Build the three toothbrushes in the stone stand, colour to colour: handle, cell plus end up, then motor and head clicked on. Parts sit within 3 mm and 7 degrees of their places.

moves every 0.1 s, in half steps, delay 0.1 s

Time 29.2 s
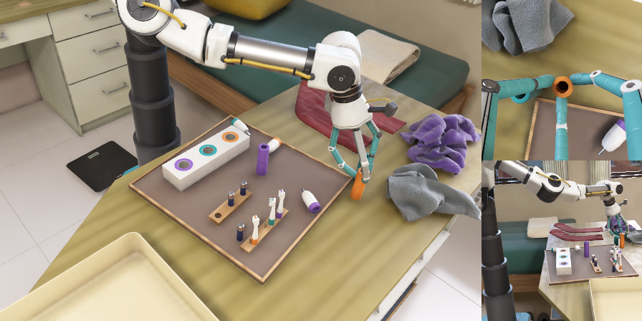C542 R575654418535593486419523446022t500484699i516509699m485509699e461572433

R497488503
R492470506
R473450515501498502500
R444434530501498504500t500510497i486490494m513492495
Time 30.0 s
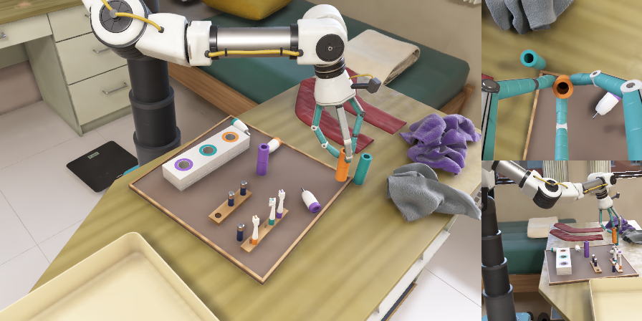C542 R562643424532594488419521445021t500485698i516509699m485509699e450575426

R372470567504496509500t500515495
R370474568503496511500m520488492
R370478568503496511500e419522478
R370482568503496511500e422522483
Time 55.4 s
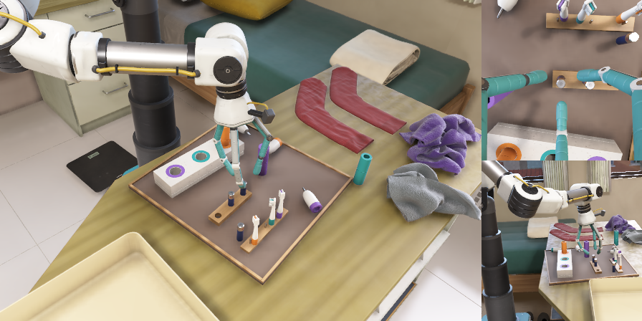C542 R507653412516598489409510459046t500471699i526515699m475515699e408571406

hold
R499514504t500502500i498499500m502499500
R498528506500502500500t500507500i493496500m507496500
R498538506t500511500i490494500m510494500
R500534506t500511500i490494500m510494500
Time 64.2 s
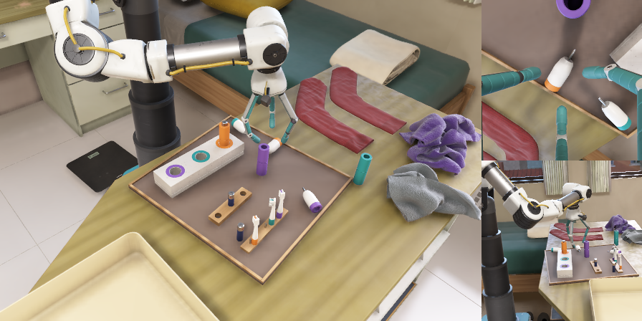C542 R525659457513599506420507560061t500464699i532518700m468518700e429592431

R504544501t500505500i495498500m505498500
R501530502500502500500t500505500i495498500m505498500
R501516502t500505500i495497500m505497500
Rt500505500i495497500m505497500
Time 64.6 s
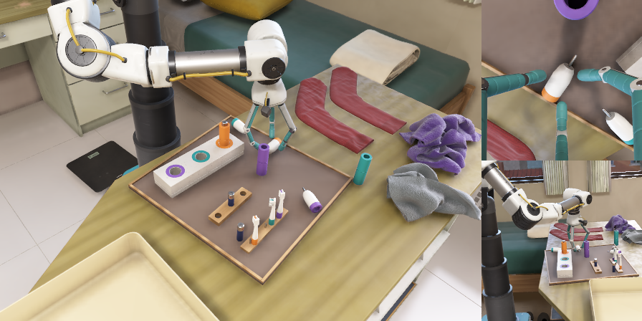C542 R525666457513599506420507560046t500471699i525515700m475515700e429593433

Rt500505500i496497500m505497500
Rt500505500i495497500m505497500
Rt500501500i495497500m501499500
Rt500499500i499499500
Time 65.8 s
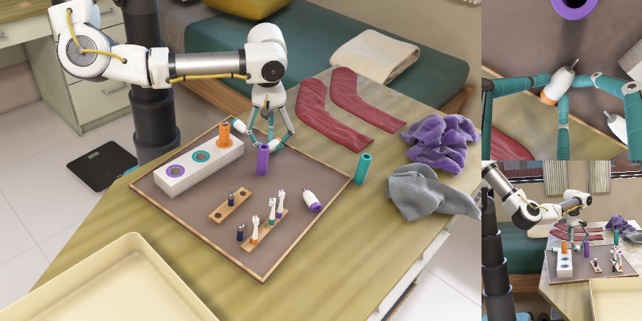C542 R525667457513599506421506561025t500478699i514511698m486511698e429593433

R494444500498476483500
R489438501498466477500i482482491m517483491
R485438500495460472500
R484438500494458469500
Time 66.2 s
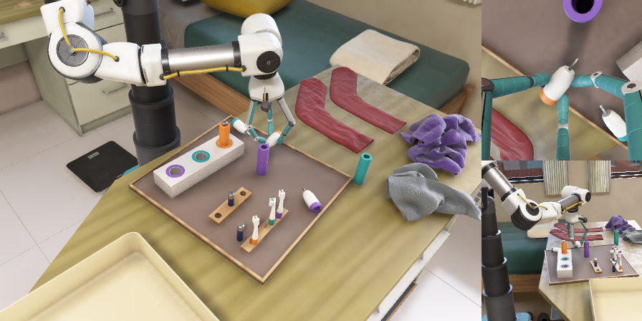C542 R525660456519598507416512552025t500478699i514510698m486510698e425592429

R482440499492458469500i483482491m516482492
R480440499490458468500
R478442498487458470500
R475440500486458469500
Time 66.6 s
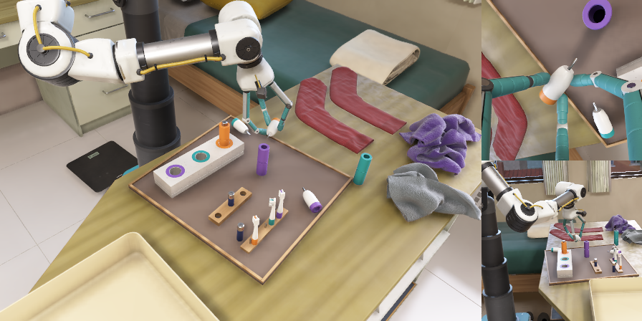C542 R523651456533594509410529532025t500477699i514509698m486509698e415589423

R475442500484458469500i484482492m515483492
R474442497482460468500
R474444497480460468500
R472444497479462470500
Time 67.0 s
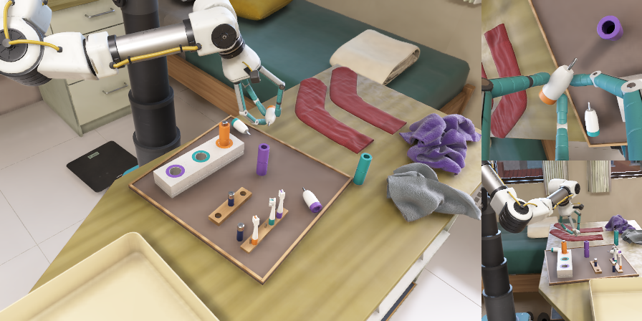C542 R521641455546588510411546508025t500477699i515509698m486509698e404586417

R472444497477462469500i485481492m514482493
R472444497475462468500
R472444497473464468500
R470446496473464470500
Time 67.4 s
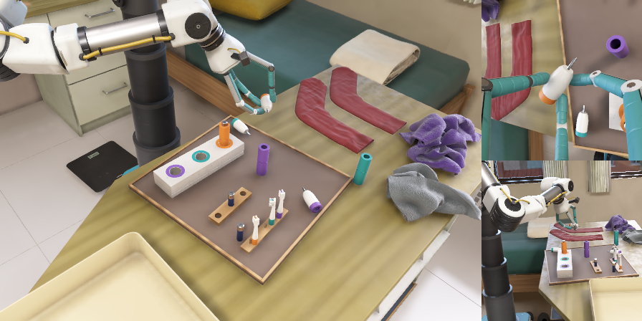C542 R517632454558581511421559485026t500476699i515508698m486508698e393580413

R470446496473466470500i486482493m513483493
R468446495471466469500
R466448495471466469500
R464448494469466469500m512482494
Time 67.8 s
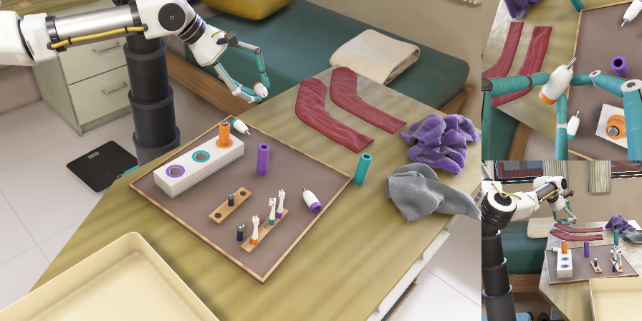C542 R513624453569572511436567462026t500476699i515508698m486508698e382574410

R464450494469468469500
R462452494467470468500
R458456493467470468500i488481493m512482493
R455460492465472468500
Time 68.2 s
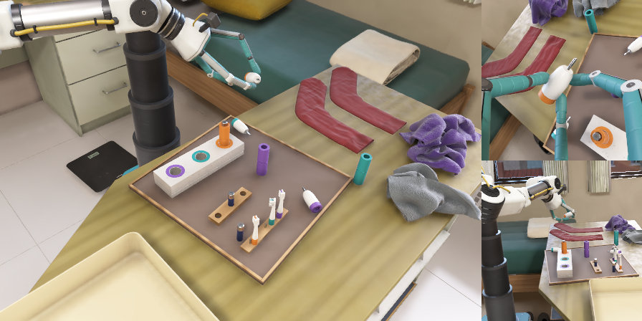C542 R508615452578562513456568441026t500476699i515508698m485508699e371565407

R449472490465472470500
R447486490465474470500
R449508490463474469500
R456528492463474467500i488482493m511482493
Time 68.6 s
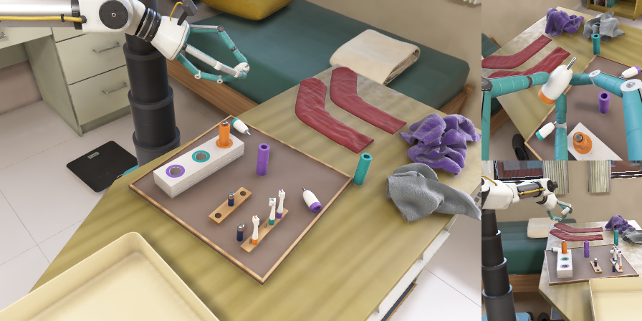C542 R501610450585551514477560424026t500475699i515508698m485507698e359555407

R466546495463476467500
R474556497463476467500
R480562499463478467500
R484564500461480467500e499526512
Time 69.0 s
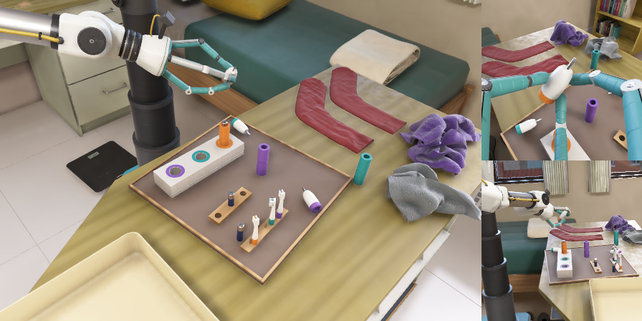C542 R496615448591539517497546411026t500475699i515508698m485507698e353552409

R487566501461482467500e510532509
R492564500459484466500e522534504
R496564499459484466500e528538503
R496564501459486466500e532542505
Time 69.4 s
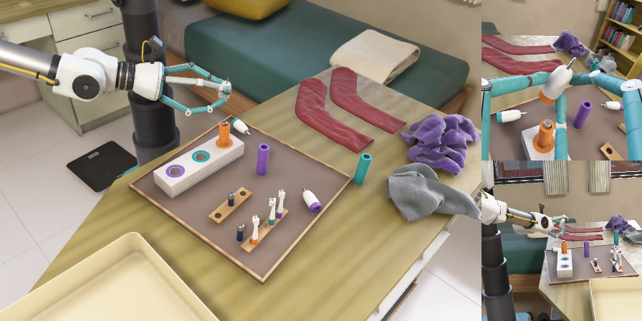C542 R494624448594526520513527405026t500475699i515508698m485507698e354557411

R497560503466488472500e531542506
R497552503473492476500e529536506
R499534502483494485500
R499518502489498493500
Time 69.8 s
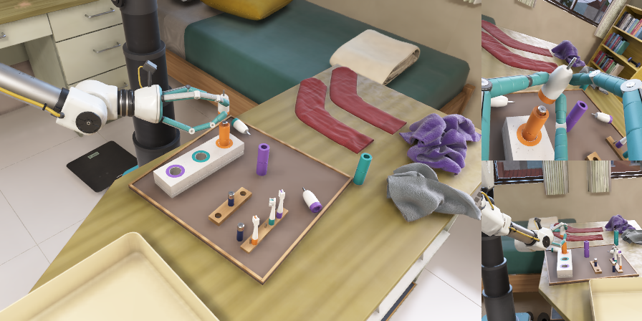C542 R493633448596514523523505403026t500475699i515508698m485507698e359564412

hold
hold
hold
hold
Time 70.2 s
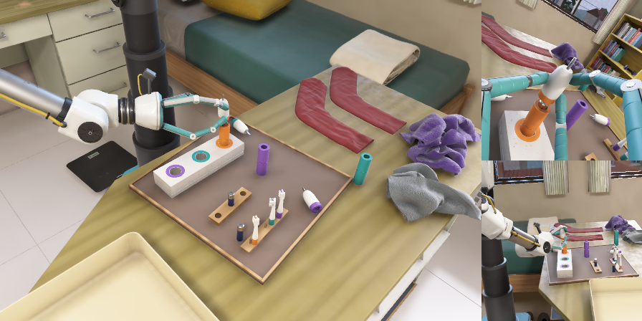C542 R493635448596512523524500403026t500475699i515508698m485507698e360566413

R501498502493500504500
R504500501485500508500
R504504501485500508500
R504508501t500525492
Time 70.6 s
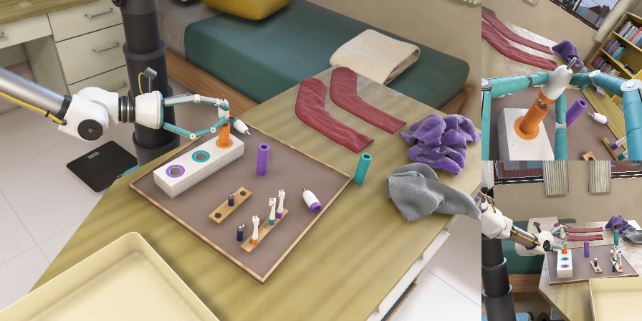C542 R494636448596516523524497403026t500475699i515508698m485507698e360565412

R501512502
R501514502
R499512504
hold
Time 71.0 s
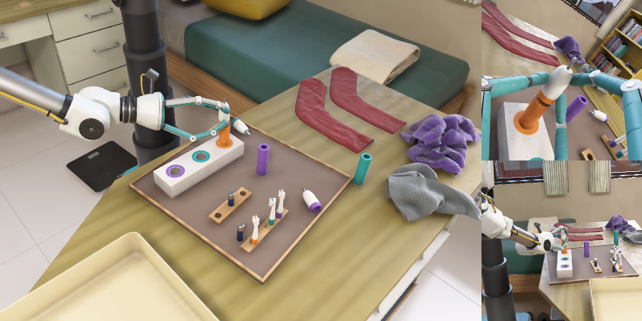C542 R494638448596518522524494403026t500475699i515508698m485507698e360565412

hold
hold
R501498502
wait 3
R500512500506500502500t500540484i477476487m523476487
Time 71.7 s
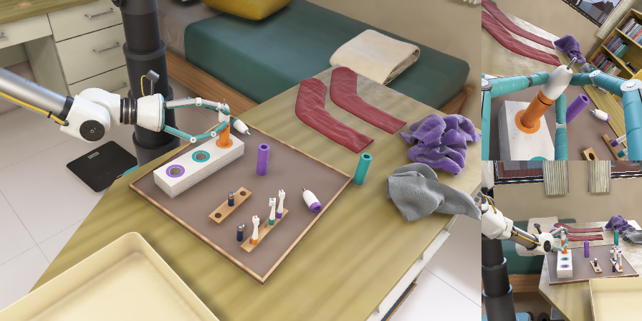C542 R494639448596518522524494403026t500475699i515508698m485507698e360566413

R501526498514500504500t500545480i470472483m529473483e524502488
R501536496519500505500t500543481i470471482m529472482e533504484
R501540496519500505500t500539484
R499538496515500506500m524470484
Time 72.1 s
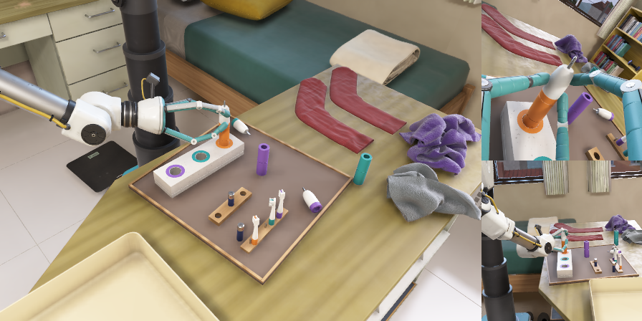C542 R494640448596517523524500403024t500477698i515508698m489508698e363566412

Rt500539485i458479477m535477479
R494520498497500505500
R494504500486500505500
R496484501481500501500i466478480m527478483
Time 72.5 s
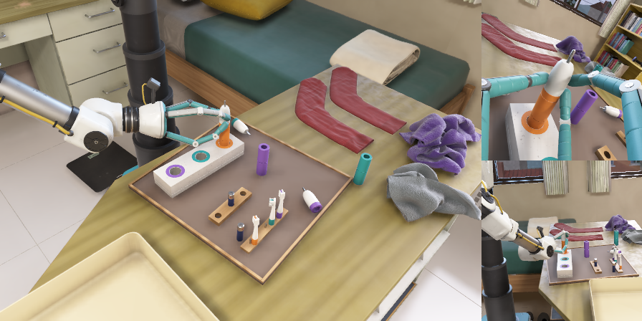C542 R495642448596515525524508403017t500476698i509507696m498508694e366567410

R495478503482500499500
R498480501486500498500i469477481
Rt500538486i471477481m530477481
Ri473476482
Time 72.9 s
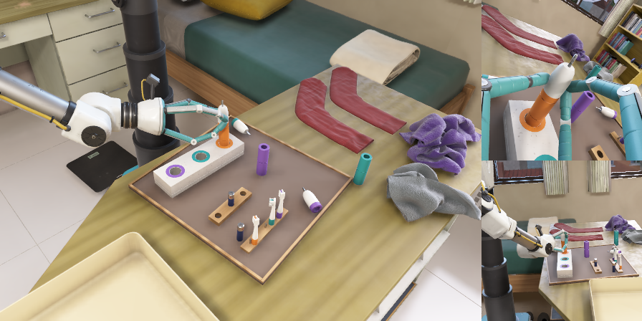C542 R494640448595518524524500403016t500477698i505509696m496509695e363565411

hold
hold
hold
R499506502t500520494i486487492m516488492
R499512502t500501500i500500501m500500501
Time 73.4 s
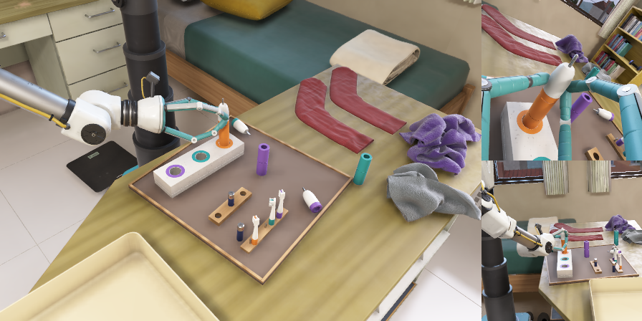C542 R494639447595518524524499403016t500476698i505509696m496508695e363565411

Rt500499500i501500500m499500500
R499504502t500499500i501500500m499500500
R501498504t500499499i502500499m499500499
Rt500499500m498501500
Rt500491500i515506501m485506502
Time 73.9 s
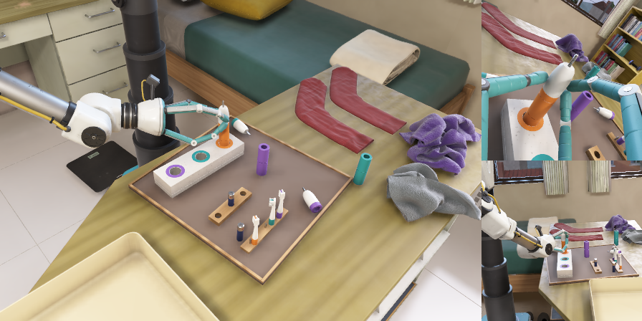C542 R494641447596518524524498403021t500473698i507510697m494510695e363566411

R497494503t500489501i518506502m482506503
R484482500t500493501i515504502m485504503
R469464494499502502500t500500501i507501502m492501502
R456444478493508511500t500504500i503500501
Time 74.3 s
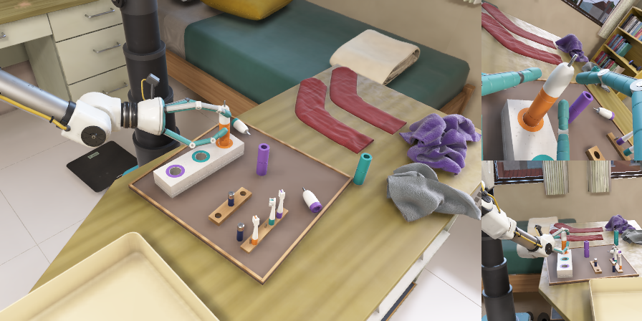C542 R494640447596518524524498403050t500463699i524516698m477516698e363565411

R454430463488514522500t500505500
R468430442483520533500i501500500
R489438427481522538500
R510452418481522540500
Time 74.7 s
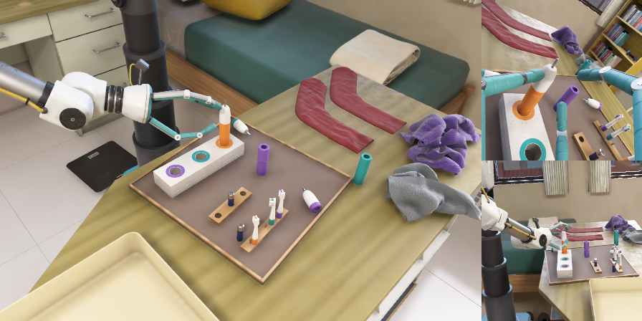C542 R487632441595527517519495402050t500468699i527516699m474515699e353555410

R525464416483520541500m499500500e470494519
R534474414482518543500e490520516
R543478410482518545500e518532503
R549484403481518547500e546540490
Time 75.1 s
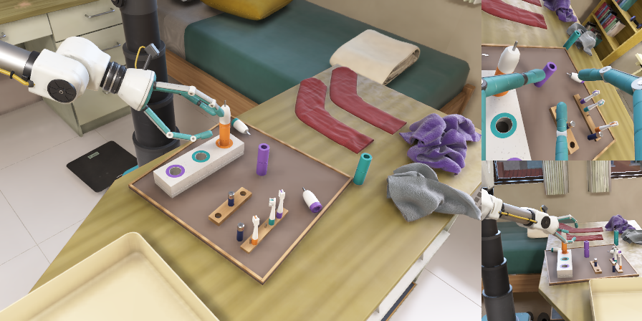C542 R489627427588548503510489401050t500468699i527516699m473515699e348552413

R554488399481516549500
R556494399483514549500
R560500402482510551500
R561504405482508553500
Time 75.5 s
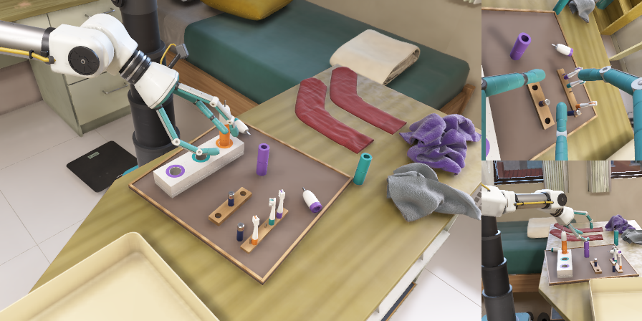C542 R496627411573568491505481402050t500469699i527516699m473515699e357559410

R564510408482504553500
R564514408482502553500
R566520410482500553500
R562530415482498553500
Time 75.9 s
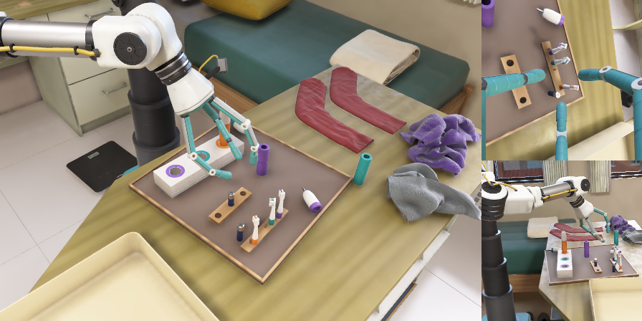C542 R504630395552584482509474404050t500469699i527516699m473515699e378565405

R560542423482498551500
R546546444487498542500
R530546467490498530500
R514534485493498519500
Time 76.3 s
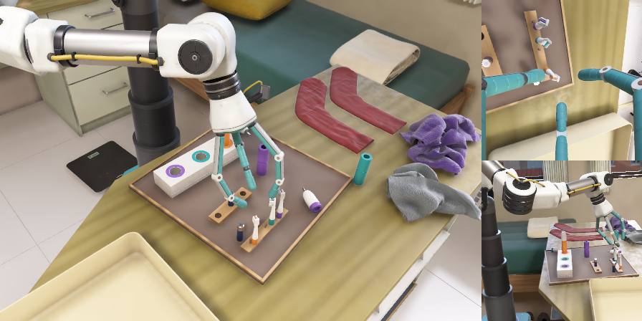C542 R512637381528593475517470406050t500469699i527516699m473515699e403565402

hold
hold
hold
hold
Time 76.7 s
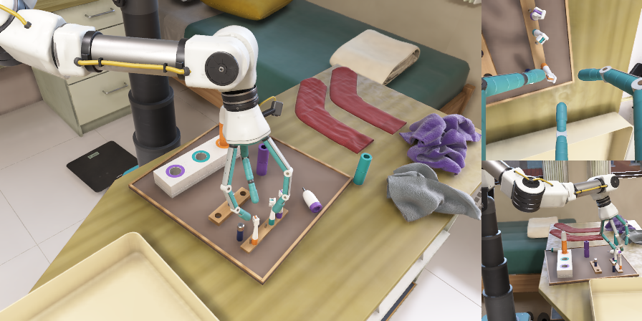C542 R514641379520594473521469407050t500469699i527516699m473515699e410566403

R498540501t500501500m501500500
R496580499t500506500i495497500m506497500
R494604500t500512500i490494500m510494500
R498598501t500512500i490494500m510494500
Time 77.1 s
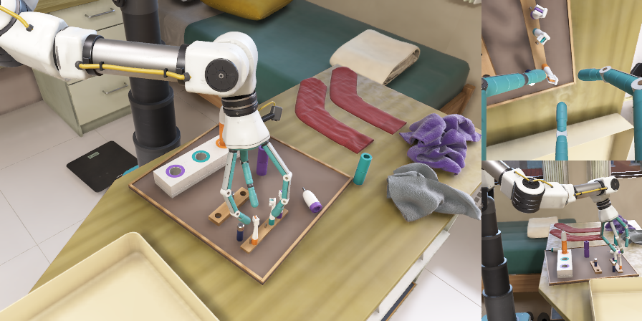C542 R513646379520594473521468407047t500471699i526515699m475515699e410567404

R498574501t500512500i490494500m510494500
R499550504t500510500i490494500m510495500
R499526504t500504499i495497499m505497499
R499512504t500501500i499500500m501500500
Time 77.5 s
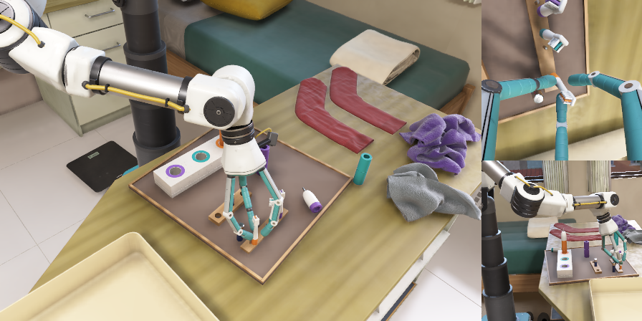C542 R513659378520594473521469407015t500487699i512507699m488507699e411571407

Ri499500500m501500500
Rt500505499i493496498m507496498
Rt500510496i487492495m513492495
Rt500501500i500499500m500499500
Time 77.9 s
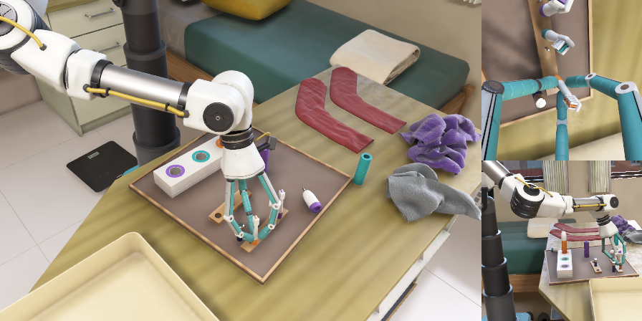C542 R513661379520594473521468407009t500489699i509506699m491506699e411572407

R499494502t500504499i495497498m506497498
R499476502t500508497i489494495m512494495e494500498
R498454506t500511496i485492494m515492494
R496430524500496500500m514492494
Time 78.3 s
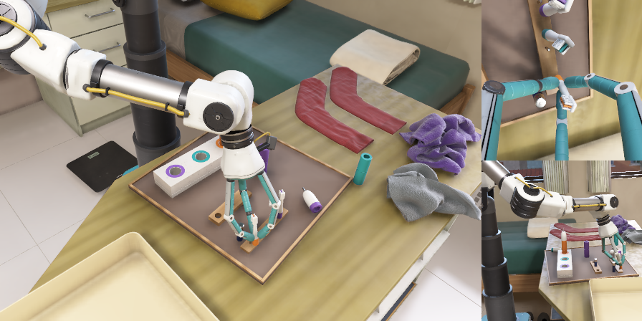C542 R513661379520594473521468407007t500490699i509505698m492505699e411572407

R489412547501490502500
R482406574503486505500
R474406595505484505500
R472412611505482505500
